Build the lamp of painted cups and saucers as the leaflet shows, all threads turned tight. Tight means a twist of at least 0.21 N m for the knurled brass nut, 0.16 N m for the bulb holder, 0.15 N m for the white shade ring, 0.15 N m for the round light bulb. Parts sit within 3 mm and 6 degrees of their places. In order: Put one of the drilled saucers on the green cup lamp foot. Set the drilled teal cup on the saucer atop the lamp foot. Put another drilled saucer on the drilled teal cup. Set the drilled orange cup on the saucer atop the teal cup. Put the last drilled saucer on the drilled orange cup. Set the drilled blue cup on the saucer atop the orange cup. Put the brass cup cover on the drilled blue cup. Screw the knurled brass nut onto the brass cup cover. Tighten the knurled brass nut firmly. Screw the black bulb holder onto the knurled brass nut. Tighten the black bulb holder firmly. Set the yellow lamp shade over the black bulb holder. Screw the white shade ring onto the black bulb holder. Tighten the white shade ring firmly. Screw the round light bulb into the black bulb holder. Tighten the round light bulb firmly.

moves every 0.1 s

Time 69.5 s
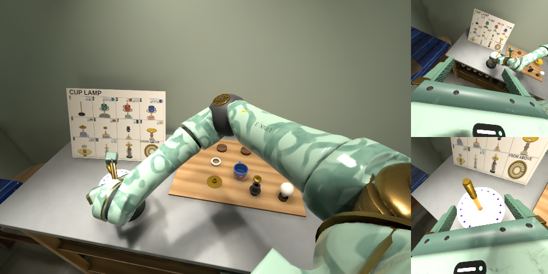C540 R427615333454559566582499557110e508553334 L391531247492552585600500510110e385548146 E461540

hold
hold
R501499500
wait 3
R506489492
R513478484
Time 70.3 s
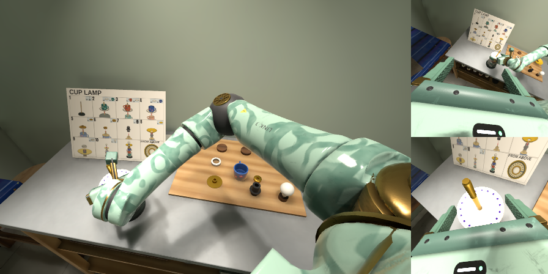C540 R428613332454560566582499558110e509553334 L391531247492552585600500510110e385548145 E461540

R524473481
R534473485499500500468
R542482498496504503500
R546494512491509507500
R546503518481520515500e552502513
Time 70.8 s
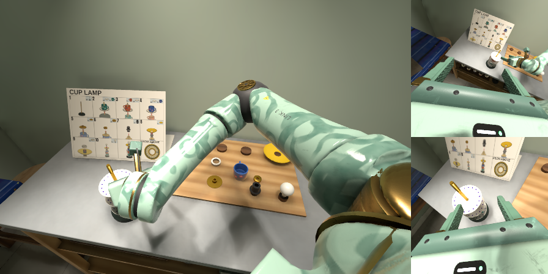C540 R444603328454561565584505554078e524549341 L391531247492552585600500510110e385548146 E461540

R545506519472530522500
R544506518469536524500
R544506518469539523500
R543506518470541522500
R543506518471542520500
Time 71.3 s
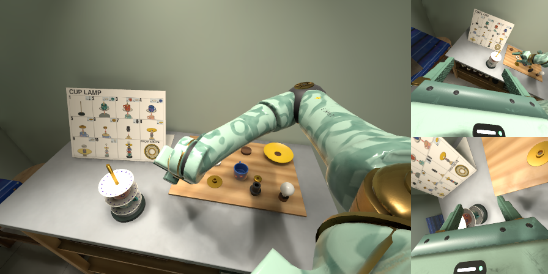C540 R471606339464578552579554472078e555551342 L392530247492552585600500510110e385548146 E461540

R543506518472543518500
R543505517474544517500
R543505517475546515500e540490485
R543506517476547513500e535488485
R543505518477548511500
